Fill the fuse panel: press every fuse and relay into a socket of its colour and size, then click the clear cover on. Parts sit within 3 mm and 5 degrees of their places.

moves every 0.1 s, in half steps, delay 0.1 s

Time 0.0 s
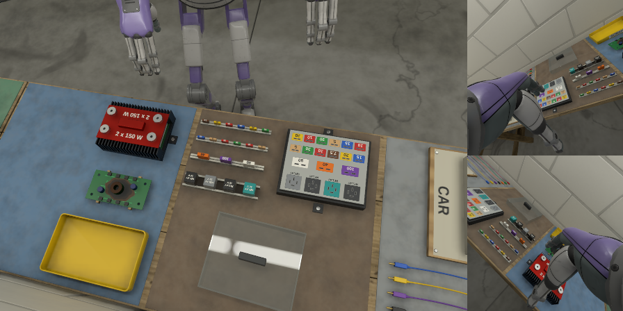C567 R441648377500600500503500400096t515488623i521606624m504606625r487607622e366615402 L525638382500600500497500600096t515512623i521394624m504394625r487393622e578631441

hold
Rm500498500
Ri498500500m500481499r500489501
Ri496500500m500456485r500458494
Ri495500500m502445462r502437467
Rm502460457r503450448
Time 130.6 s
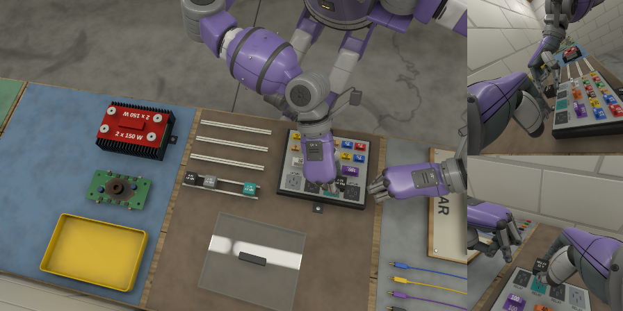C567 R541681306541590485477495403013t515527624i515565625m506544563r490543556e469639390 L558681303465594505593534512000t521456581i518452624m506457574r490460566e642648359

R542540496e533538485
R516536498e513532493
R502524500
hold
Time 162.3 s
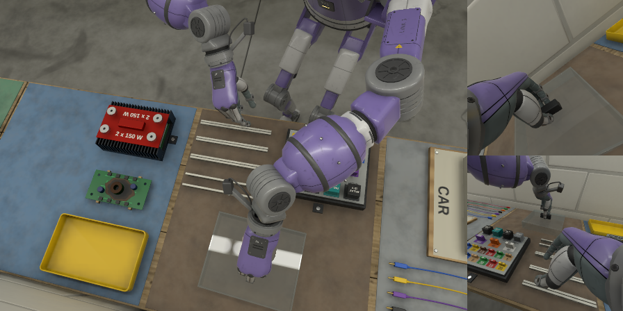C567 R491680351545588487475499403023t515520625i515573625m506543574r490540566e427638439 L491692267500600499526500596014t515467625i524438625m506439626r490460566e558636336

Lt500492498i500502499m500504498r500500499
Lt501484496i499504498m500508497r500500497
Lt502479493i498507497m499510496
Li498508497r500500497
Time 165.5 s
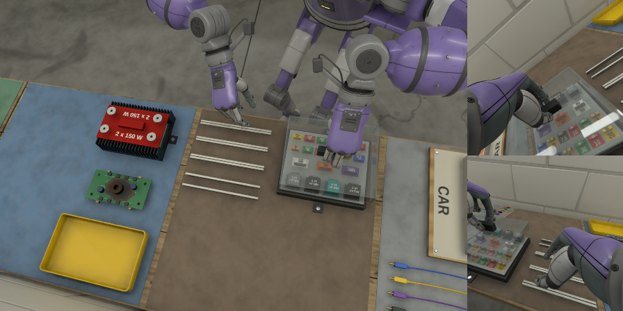C567 R491680351545588487475499403023t515520625i515573625m506543574r490540566e427638439 L536676323500600499522501598011t515465624i523439625m506440626r490458556e618630342

L500506502500508500500t500482494r500499500
L500512500
L500518500
L500524500
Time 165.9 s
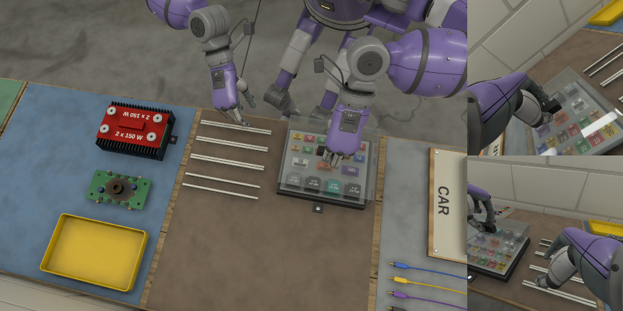C567 R491680351545588487475499403023t515520625i515573625m506543574r490540566e427638439 L536678323500600499525501597011t515465624i523439625m506440626r490457556e618631342

L500524500
L500520500
L500516500
L500514502
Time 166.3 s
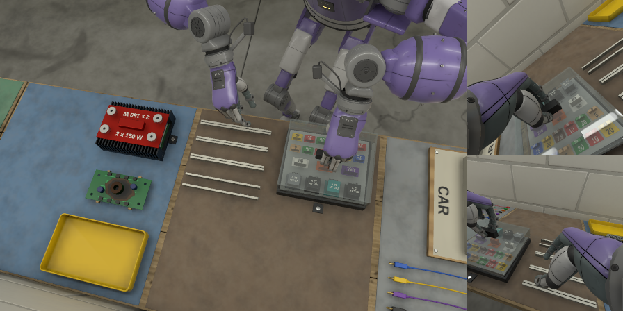C567 R491680351545588487475499403023t515520625i515573625m506543574r490540566e427638439 L536683323500600499525500597011t515465624i523439625m506440626r490457556e618633342

L500514500
L500514500
L502516500
L502516500
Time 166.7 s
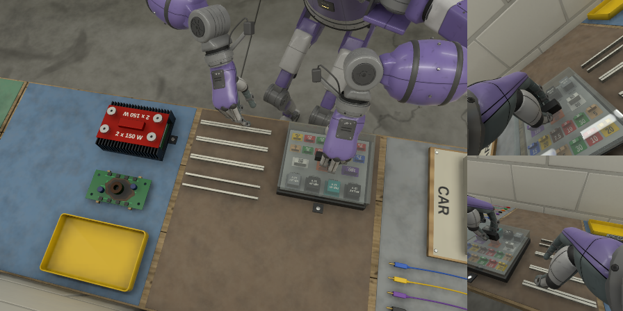C567 R491680351545588487475499403023t515520625i515573625m506543574r490540566e427638439 L536685323500600499525501597010t515465624i523440625m506440625r490457556e618635341

hold
hold
L502520500
L502526500
L502530500t502481493
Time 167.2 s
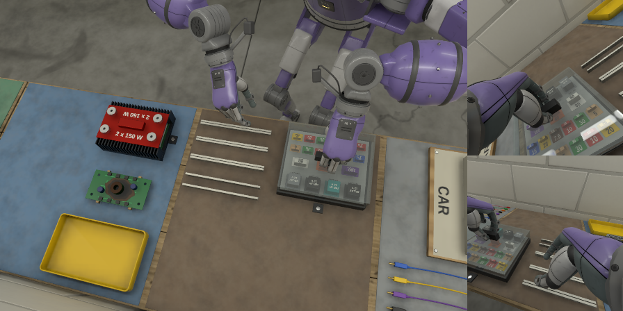C567 R491680351545588487475499403023t515520625i515573625m506543574r490540566e427639439 L536686323500600498525502597010t515466624i523440625m506440625r490457556e618635341

L502532500
hold
hold
L502520502e498496500
L502508502
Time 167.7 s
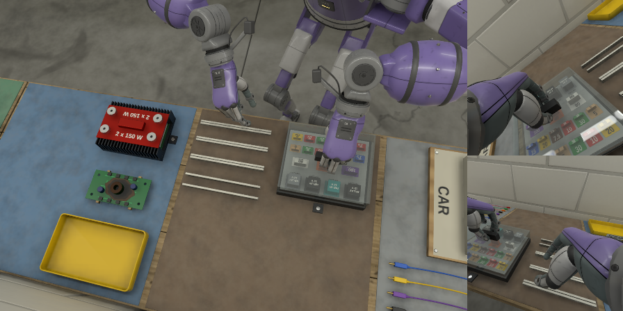C567 R491680351545588487475499403023t515520625i515573625m506543574r490540566e427639439 L536686323499600498525502597010t515466624i523440625m506441625r490457556e618635341

L500498502
L500490502
L500488502
L500490500
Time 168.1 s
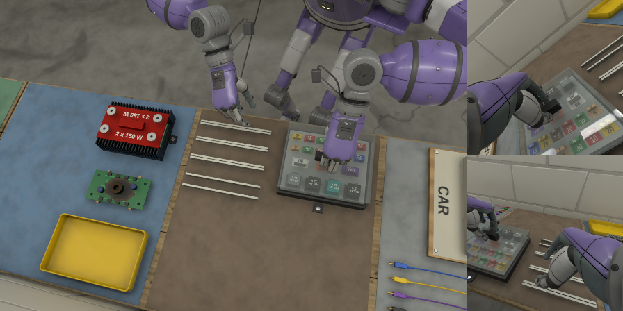C567 R491680351545588487475499403023t515520625i515573625m506543574r490540566e427639439 L536685323500600500525500597011t515465624i523439625m506440626r490457556e618634341

hold
L500490500498500500500
hold
L500494500t501486496i499507498m500508497
L500496500t500495499i500502499m500503499
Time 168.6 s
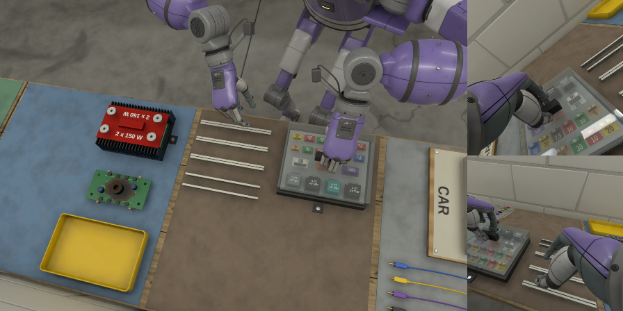C567 R491680351545588487475499403023t515520625i515573625m506543574r490540566e427639439 L536685323501600499525501597011t515466624i523439625m506440626r490457556e618634341

L500500500t500500499i500499500m500499500
Lt500501500i500498500m500498500
L500498502502500500500t500501500i500498500m500498500
L500484502t500501500i500497500m500497500
L502468502t500505500i500494500m500494500r500501502
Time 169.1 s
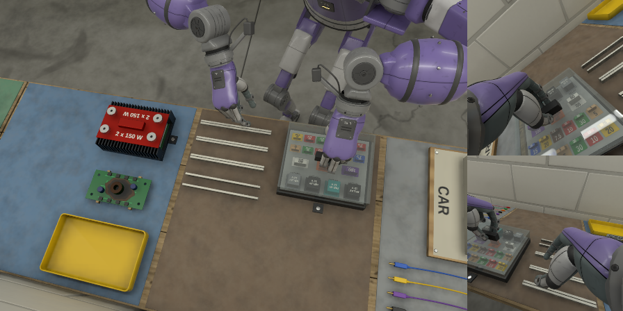C567 R491680351545588487475499403023t515520625i515573625m506543574r490540566e427639439 L536684323500600499525501597016t515468625i523437625m506437626r490457556e618633342

L513444507t500511499i500489500m500490499r500501505
L526426513t500511499m500490499r500503506
L545430525t500508500r500502506e541500522
L560446534r500501505e547518525
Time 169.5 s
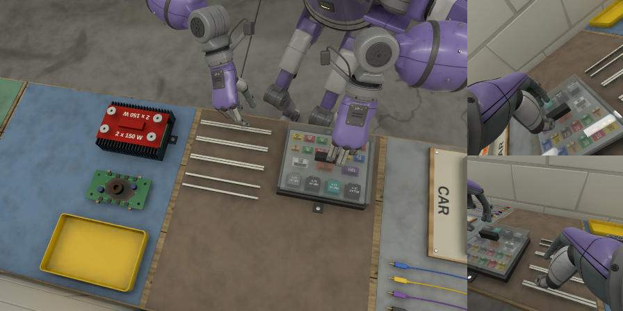C567 R491680351545588487475499403023t515520625i515573625m506543574r490540566e427639439 L540672325500600499525501597037t515479624i523426625m506427625r490459561e621631344

L560462532
L545476523r500500502
L521488512
hold
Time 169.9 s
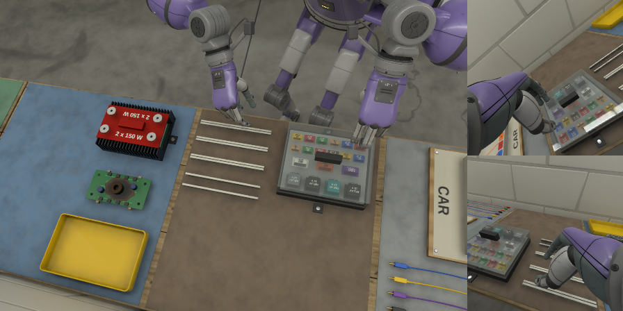C567 R491680351545588487475499403023t515520625i515573625m506543574r490540566e427639439 L551664331500600499525501597041t515481624i523426625m506425625r490460566e630634349

hold
hold
hold
hold
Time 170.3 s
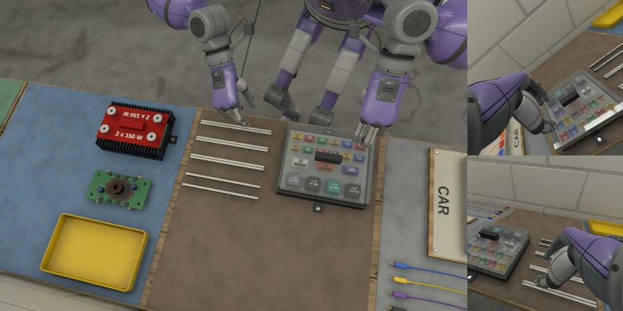C567 R491680351545588487475499403023t515520625i515573625m506543574r490540566e427638439 L551664331500600499525500597041t515481624i523426625m506425625r490460566e631634349

hold
hold
hold
hold
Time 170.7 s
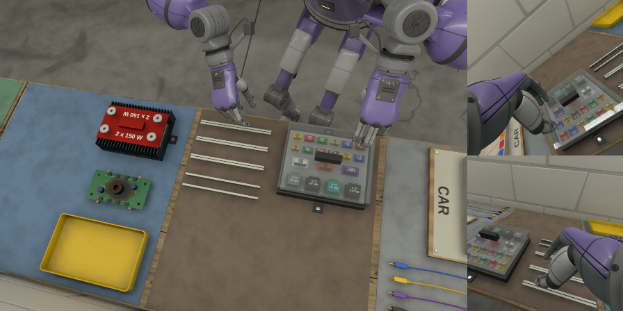C567 R491680351545588487475499403023t515520625i515573625m506543574r490540566e427638439 L551664331500600499525500597041t515481624i523426625m506425625r490460566e631634349

hold
hold
hold
hold
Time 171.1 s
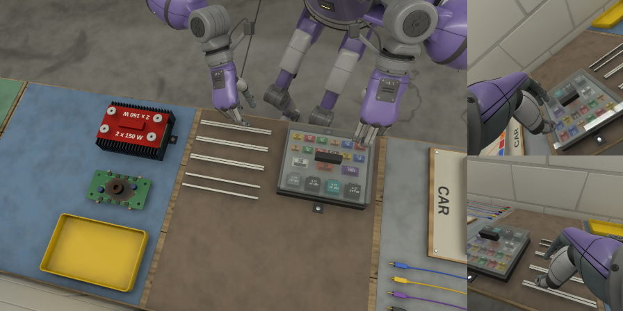C567 R491680351545588487475499403023t515520625i515573625m506543574r490540566e427638439 L551664331500600499525500597041t515481624i523426625m506425625r490460566e631634349

done
